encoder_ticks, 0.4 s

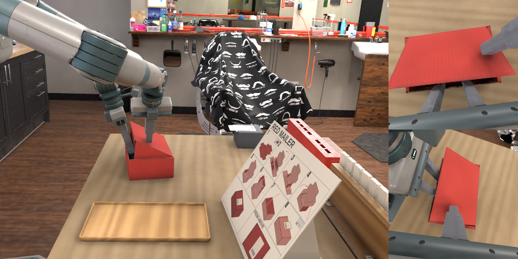R joints 70 38 -96 100 83 -52 -30, 569 -88 140, 0 43 -90, 100 0 0, 0. L joints 62 15 -102 107 40 -84 99, 512 -9 79, 31 1 -95, 0 -100 -1, 44. Torso joints 865. Base. Camera 397 -1377 594, 24 92 -31, 97 -24 3
2844,2482,952,3191,2991,1454,1706,0,2752,2220,892,3260,2501,1090,3178,44,865,0,0,2048

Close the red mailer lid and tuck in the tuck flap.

2825,2479,945,3183,2977,1466,1704,0,2757,2216,889,3393,2464,980,3269,44,865,0,0,2048
